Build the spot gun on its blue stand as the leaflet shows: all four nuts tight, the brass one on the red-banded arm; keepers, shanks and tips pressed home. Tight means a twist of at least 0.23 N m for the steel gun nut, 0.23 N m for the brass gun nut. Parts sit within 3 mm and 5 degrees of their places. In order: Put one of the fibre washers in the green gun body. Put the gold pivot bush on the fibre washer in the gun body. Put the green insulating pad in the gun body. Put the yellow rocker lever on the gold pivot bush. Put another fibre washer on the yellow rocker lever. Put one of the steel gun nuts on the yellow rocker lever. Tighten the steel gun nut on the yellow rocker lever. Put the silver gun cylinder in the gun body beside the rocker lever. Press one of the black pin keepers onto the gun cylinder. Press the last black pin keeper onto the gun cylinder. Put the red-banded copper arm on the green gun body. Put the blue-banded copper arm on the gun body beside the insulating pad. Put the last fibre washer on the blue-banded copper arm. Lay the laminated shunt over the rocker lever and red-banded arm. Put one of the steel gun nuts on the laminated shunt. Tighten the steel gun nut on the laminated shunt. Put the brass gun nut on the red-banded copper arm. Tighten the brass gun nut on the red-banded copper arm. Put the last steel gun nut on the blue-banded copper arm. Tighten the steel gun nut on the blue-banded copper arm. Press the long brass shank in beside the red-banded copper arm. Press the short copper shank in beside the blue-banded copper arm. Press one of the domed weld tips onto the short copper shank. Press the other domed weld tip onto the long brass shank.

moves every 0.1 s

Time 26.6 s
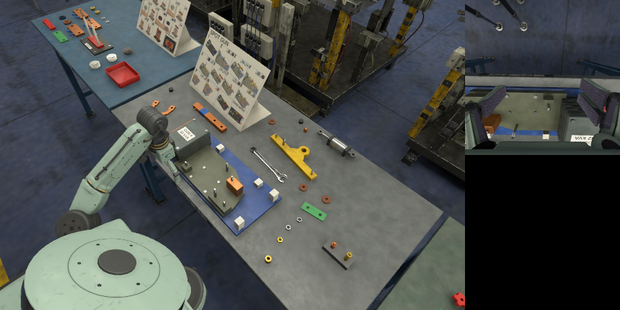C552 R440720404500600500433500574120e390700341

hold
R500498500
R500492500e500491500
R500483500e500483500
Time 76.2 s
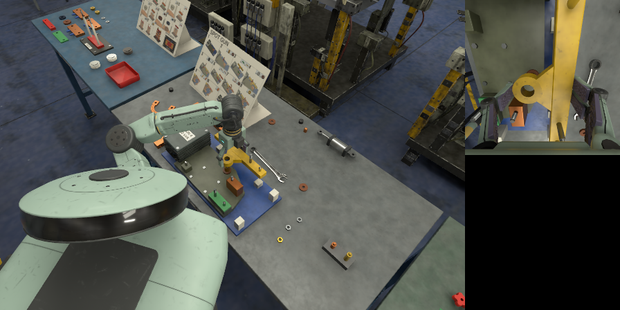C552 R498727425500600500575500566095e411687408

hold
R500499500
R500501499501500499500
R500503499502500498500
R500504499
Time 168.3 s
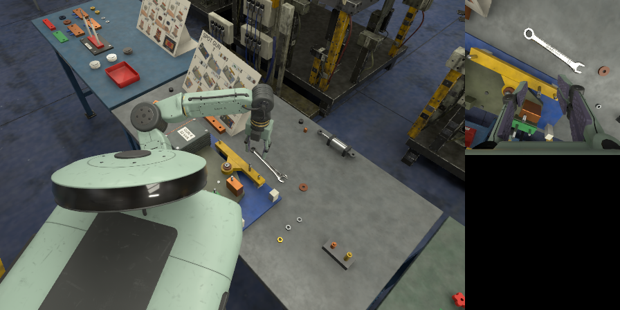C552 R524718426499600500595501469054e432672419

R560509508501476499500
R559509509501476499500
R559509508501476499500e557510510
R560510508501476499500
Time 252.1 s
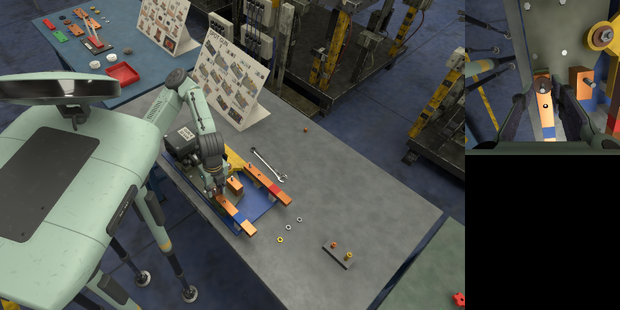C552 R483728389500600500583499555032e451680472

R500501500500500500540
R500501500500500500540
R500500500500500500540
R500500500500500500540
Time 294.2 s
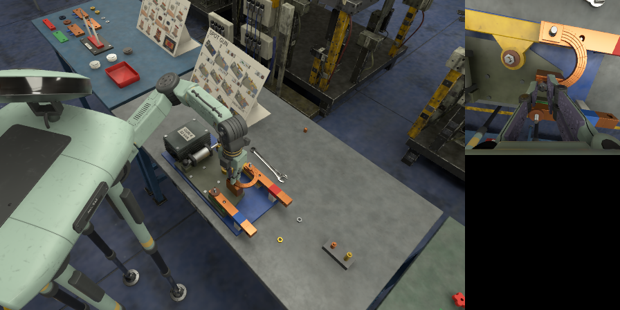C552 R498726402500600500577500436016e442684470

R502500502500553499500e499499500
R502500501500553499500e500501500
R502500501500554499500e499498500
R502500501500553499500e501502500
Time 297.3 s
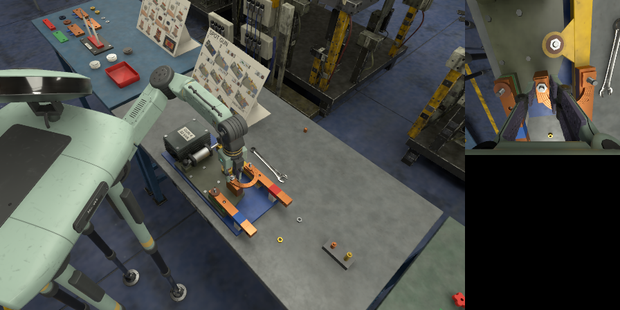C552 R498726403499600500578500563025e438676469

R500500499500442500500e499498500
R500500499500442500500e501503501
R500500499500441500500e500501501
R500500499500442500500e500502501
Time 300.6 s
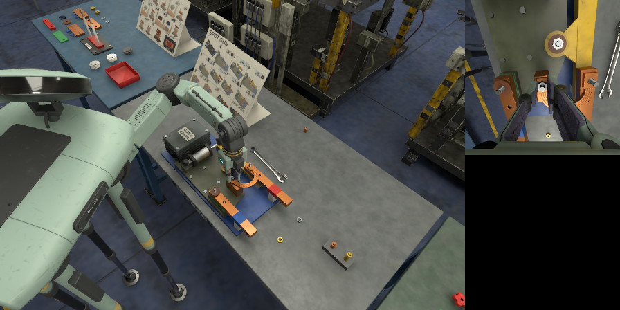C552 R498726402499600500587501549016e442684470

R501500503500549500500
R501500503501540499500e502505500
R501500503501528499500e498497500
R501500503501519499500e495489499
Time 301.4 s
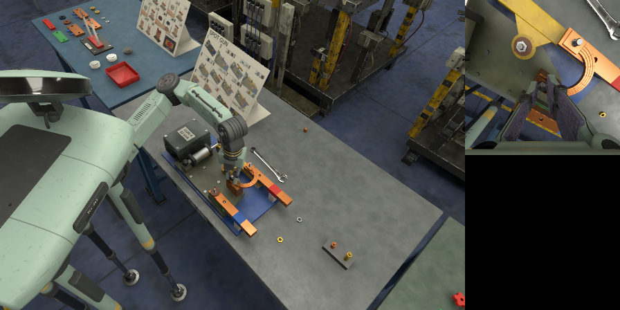C552 R498726402499600500596501473016e442684470

R502500503501504500500
R502500503501503500500
R500500500500499500500
hold
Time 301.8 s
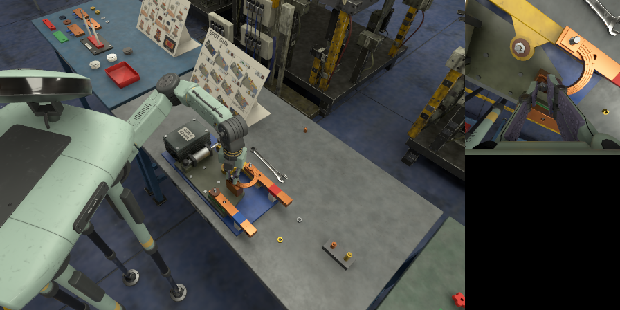C552 R498726402499600500596501470016e442684470

hold
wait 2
R500500500500499500515
hold
hold
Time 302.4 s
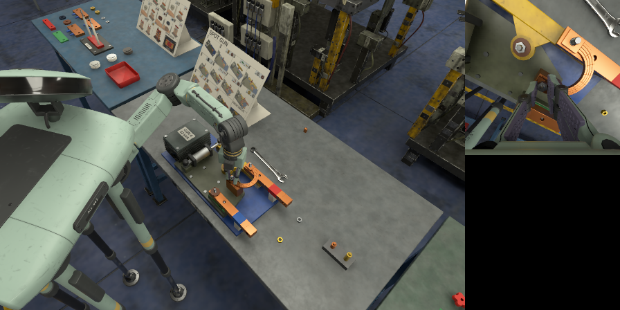C552 R498726402499600500596501472021e442684470

hold
hold
hold
R502495498500499500500
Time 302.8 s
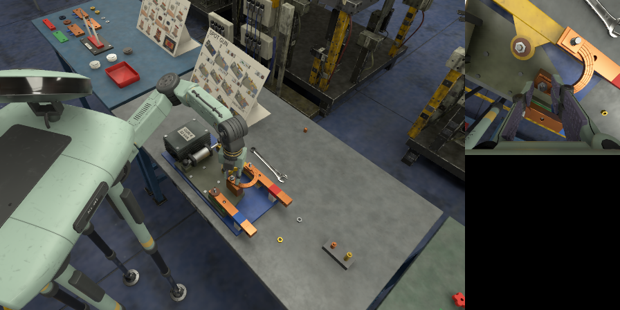C552 R498726402499600500596501472031e442684470

R505484495500495500500
R513480485500488500500
R525488471500479499500e523480472
R534499460500473500500e531482463
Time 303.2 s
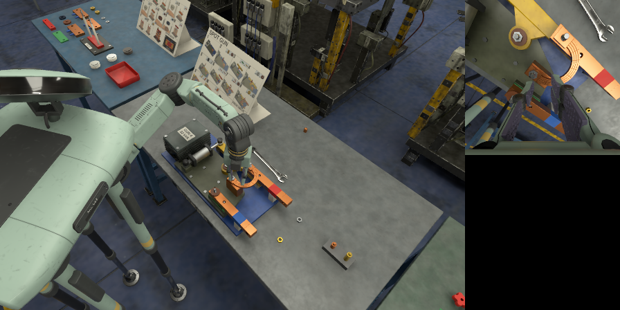C552 R504720395499600500599501489031e448678463

R538507456500469500500
R538512456501468499500
R539515455501467498500
R539516455500468498500e529501453
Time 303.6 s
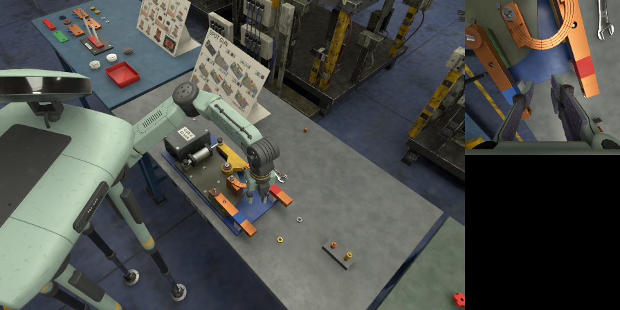C552 R520724376499600501593501536031e463676444

R538518456499469499500e526503452
R535517459500471499500
R532517463500473498500
R526517471500478498500
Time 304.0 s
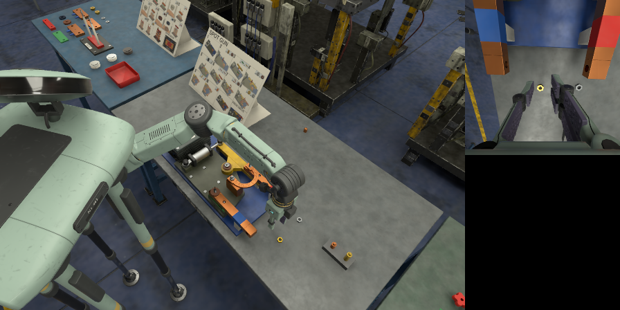C552 R534730360499600501573500569031e474679423

R518517481500486499500
R511514488500493499500
R505507495499497499500
R501502499
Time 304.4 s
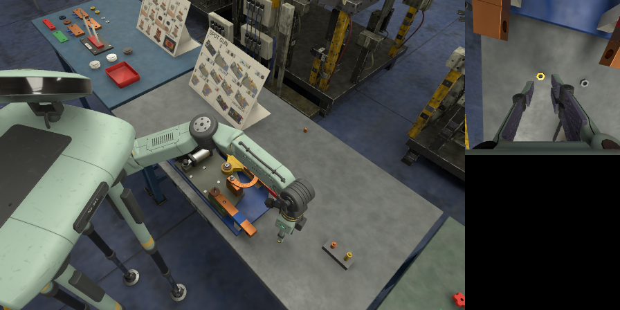C552 R541737353499600500559500581031e477682416

hold
hold
R499509500500503500500
R498516500500507500500e501504503
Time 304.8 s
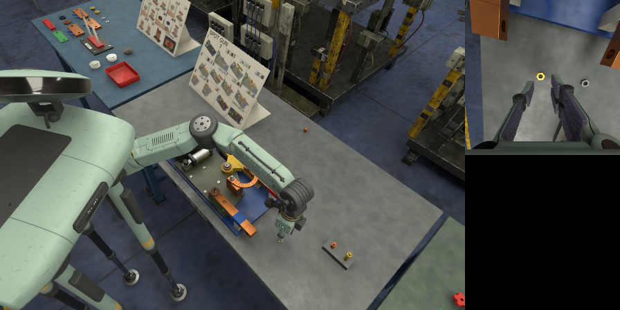C552 R541738353500600500560500580031e477683417

R498516500500515500500e500504504
R499511500500523499500
R499511500500527499500
R499510500500525500500
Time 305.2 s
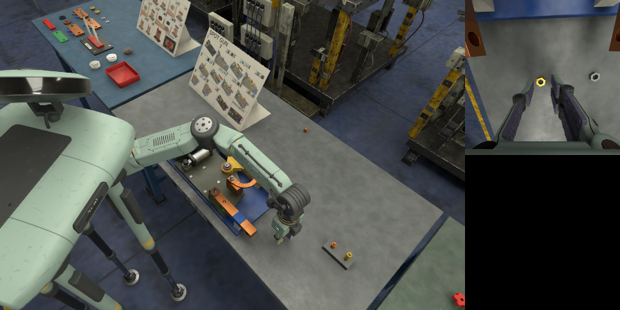C552 R540743353501600500578499563031e478686418

R498511500500515500500
R498510500500505500500
R499507500
hold
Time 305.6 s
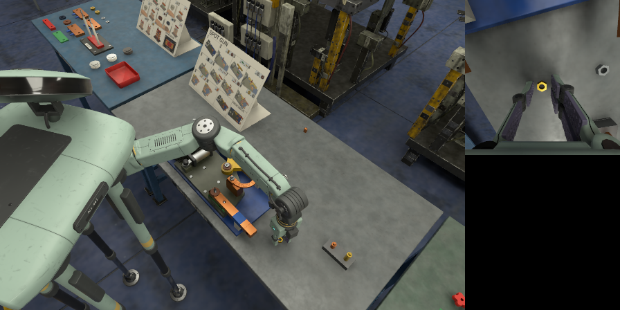C552 R540748353500600500588500547031e478689419

R500500500
hold
R500500500500500500476
hold
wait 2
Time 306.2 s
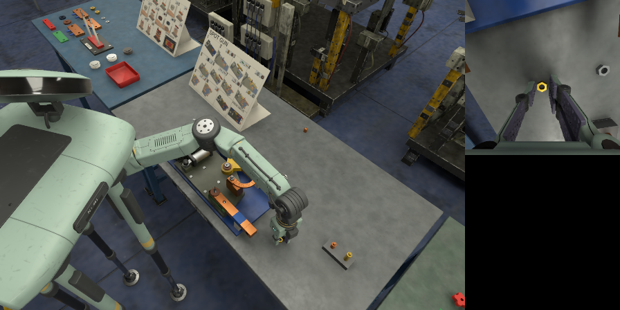C552 R540748353500600500588500547020e478689419

hold
hold
hold
hold
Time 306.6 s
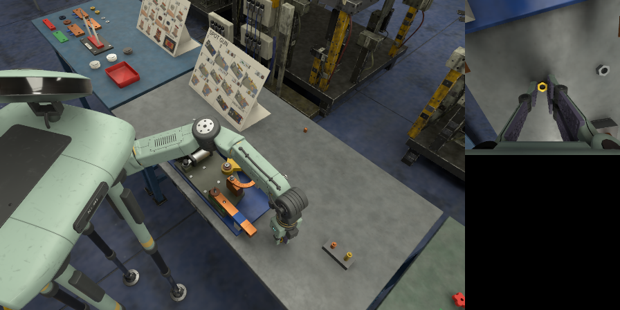C552 R540748353500600500588500547016e478689419

R500498501
R499487504500495500500e497489502
R497474508500489500500e494482505
R492469518500480500500e490480515
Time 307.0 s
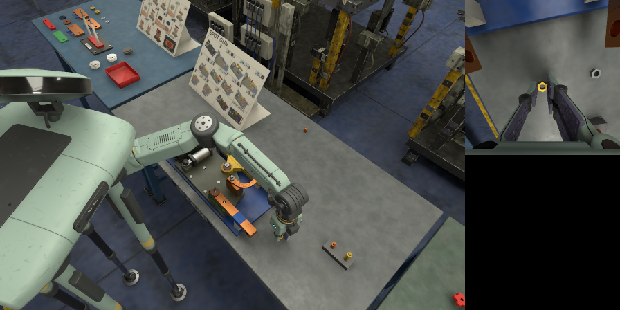C552 R539744354501600500586499552016e477685420

R489471530500472500500e486480525
R487475536500469501500
R485477539500467501500e484492534
R485480540500467501500
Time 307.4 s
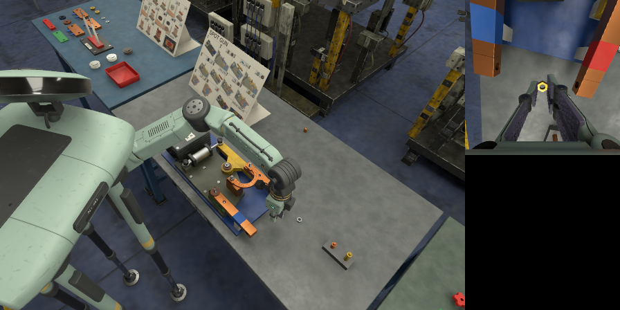C552 R533731369501600500553499585016e470678433

R485482542500467501500
R485484541500468501500e479493531
R484484541500468501500e479498531
R484484541500468501500e477495529
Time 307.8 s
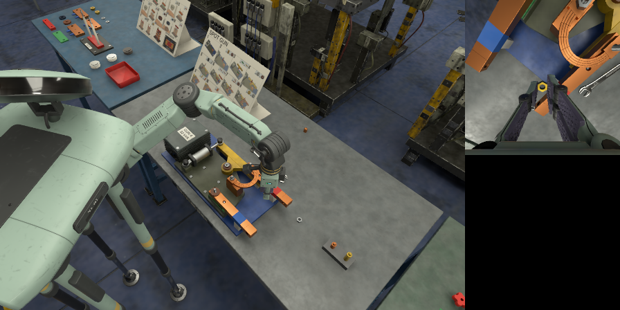C552 R527723386501600500507500600016e461675447

R484484542500467501500e474489526
R484486541500468501500e475494525
R485488541500469501500e477502525
R485492542501469501500
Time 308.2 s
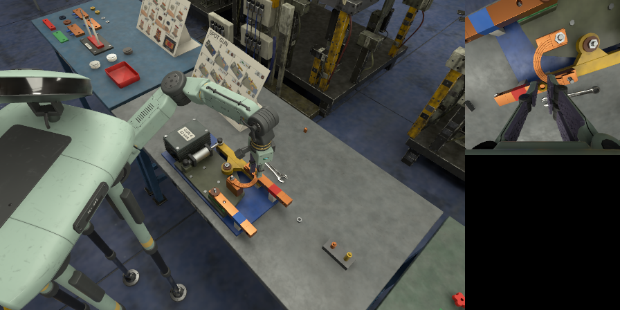C552 R520717404500600500459500591016e449673459

R486497539501471500500
R490506528500478500500
R494513516500487500500
R498511506500494501500
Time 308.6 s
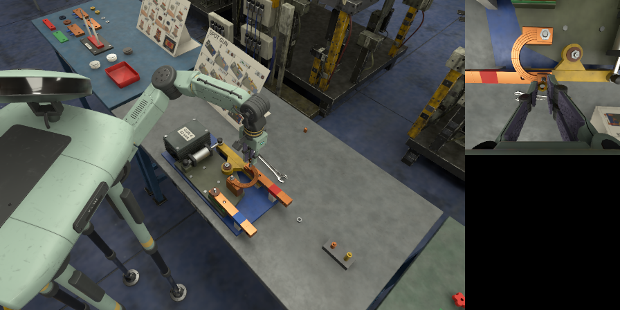C552 R515719417500600500432500573016e441673466

hold
hold
hold
R500501500
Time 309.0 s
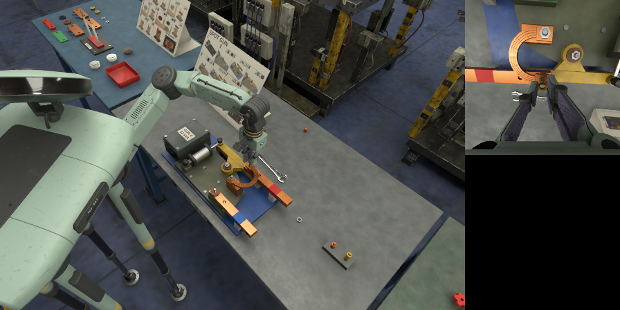C552 R515720417500600500430500572016e441674466

R500503500
R500505499
R500505499501500499500
R500505500
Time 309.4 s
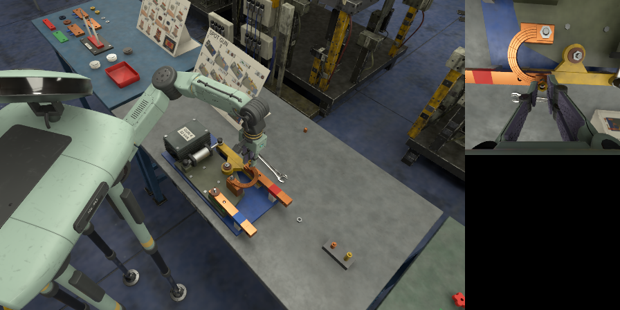C552 R515722417500600501430500572016e441674467

R500505500500500500500
R500506500
R500506500
R499506500
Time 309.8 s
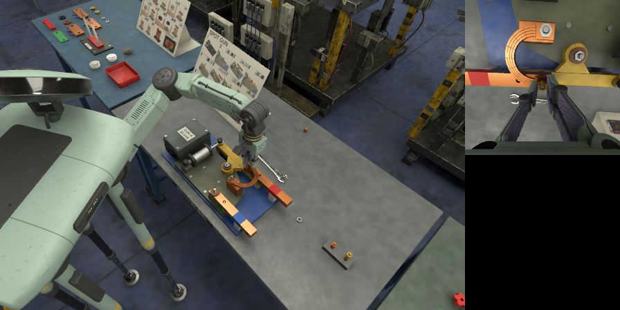C552 R515724417500600501430500572016e441675467

R500506500
R500504500
hold
hold
R500502500500521500500e501503501
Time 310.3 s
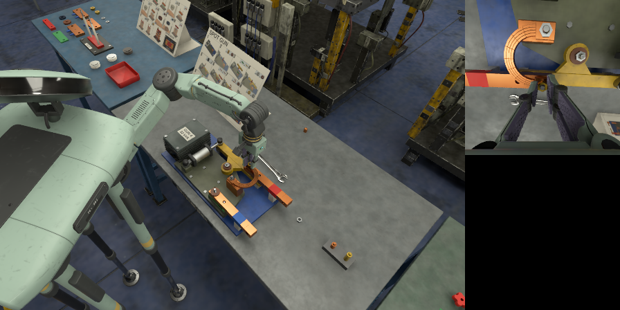C552 R515725417500600501430500572016e441676468

R500502500500542500500
R500502500500550500500e505514503
R500502500500552500500
R500502500500551500500e504514503
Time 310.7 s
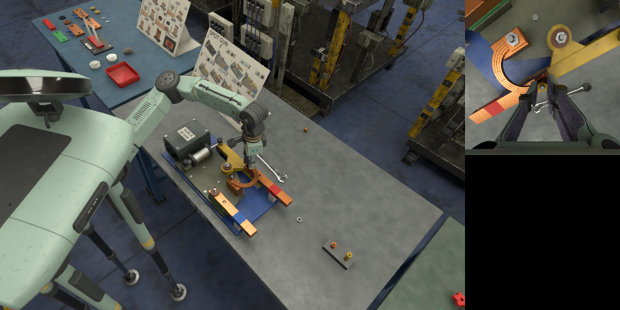C552 R515725417501600500491500600016e443681469

R500502500500552500500
R500502500500552500500e504514502
R500502500500551500500e502507501
R500502500500551500500e498497500
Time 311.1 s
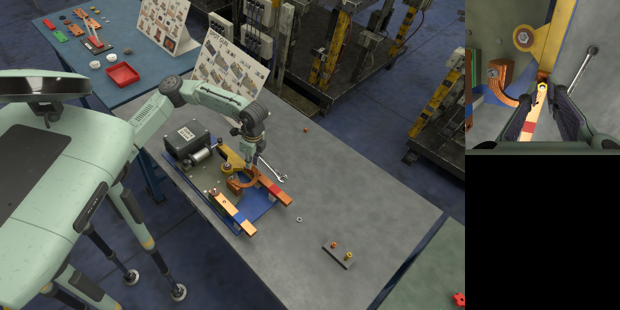C552 R515725417501600500562500578016e444686469

R500502500500552500500e499499500
R500502500500551500500e500504501
R500502500500552500500e499498500
R500502500500552500500e499499501
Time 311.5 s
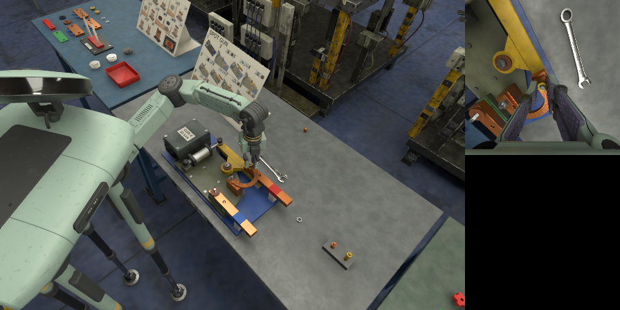C552 R515725417500600500599500514016e444685469

R500502500500552500500
R500502500500551500500e500500500
R500501500500551500500e499496499
R500501500500551500500e501503500
